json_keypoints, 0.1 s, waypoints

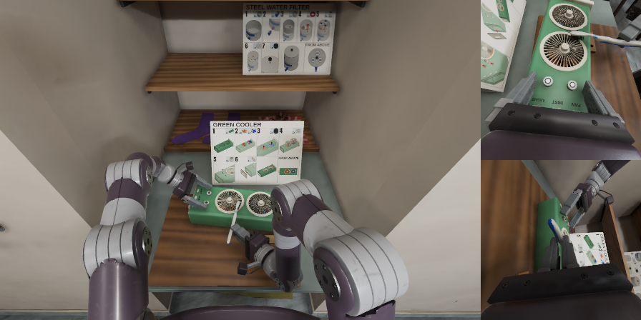R 398 15 123, 73 65 -21, 24 5 97, 10. L 550 139 111, -8 -75 -66, -99 11 0, 90. Base. Camera 23 1 816, 72 0 -69, 0 -100 0
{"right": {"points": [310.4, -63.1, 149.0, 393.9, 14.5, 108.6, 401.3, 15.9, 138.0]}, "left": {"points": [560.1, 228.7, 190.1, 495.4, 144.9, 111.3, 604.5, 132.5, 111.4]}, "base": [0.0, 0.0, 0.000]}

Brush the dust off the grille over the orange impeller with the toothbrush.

{"right": {"points": [302.1, -74.1, 164.4, 386.1, 4.2, 128.2, 391.2, 5.2, 147.6]}, "left": {"points": [559.8, 226.9, 185.5, 495.9, 143.5, 105.6, 605.0, 131.1, 106.7]}, "base": [-0.1, 0.0, 0.000]}
